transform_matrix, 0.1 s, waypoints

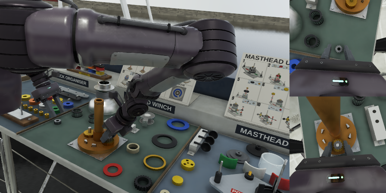R 432 -115 46, 7 56 -83, 99 -13 0, 38. L 448 171 51, 7 -53 -84, -99 -13 0, 41. Base. Camera -148 -561 501, 82 44 -37, 50 -86 8
right matrix: 0.105 0.992 0.069 0.432 0.821 -0.125 0.558 -0.115 0.562 -0.002 -0.827 0.046; gripper: 0.038
left matrix: 0.110 -0.992 0.069 0.448 -0.836 -0.130 -0.533 0.171 0.537 0.001 -0.843 0.051; gripper: 0.041
base: 0.000 0.000 0.000

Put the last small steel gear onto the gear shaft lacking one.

right matrix: 0.109 0.991 0.074 0.432 0.820 -0.132 0.557 -0.116 0.562 0.000 -0.827 0.047; gripper: 0.036
left matrix: 0.114 -0.990 0.077 0.441 -0.825 -0.138 -0.548 0.166 0.554 -0.001 -0.833 0.048
